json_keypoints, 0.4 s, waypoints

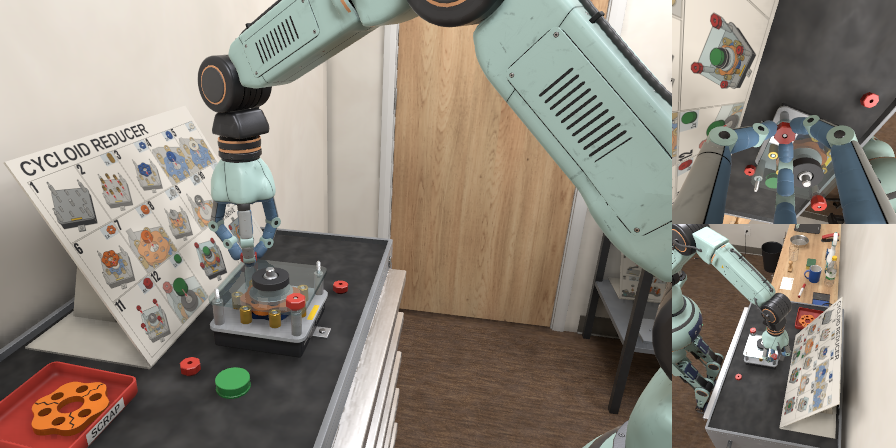R 522 -223 1048, -1 1 -100, -99 11 1, 19, tips 0 -17 145, 18 6 146, -12 10 145. Base. Camera 222 431 1380, 22 -90 -37, -97 -24 0
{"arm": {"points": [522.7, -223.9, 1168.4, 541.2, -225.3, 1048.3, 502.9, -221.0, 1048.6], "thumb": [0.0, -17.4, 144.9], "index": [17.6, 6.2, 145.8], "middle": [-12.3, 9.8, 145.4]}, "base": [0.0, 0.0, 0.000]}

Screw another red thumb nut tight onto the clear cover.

{"arm": {"points": [521.7, -226.0, 1170.5, 546.1, -228.3, 1050.3, 495.9, -222.5, 1050.6], "thumb": [0.0, -25.3, 145.2], "index": [23.5, 10.1, 146.1], "middle": [-20.3, 13.7, 145.6]}, "base": [0.1, -0.1, 0.000]}
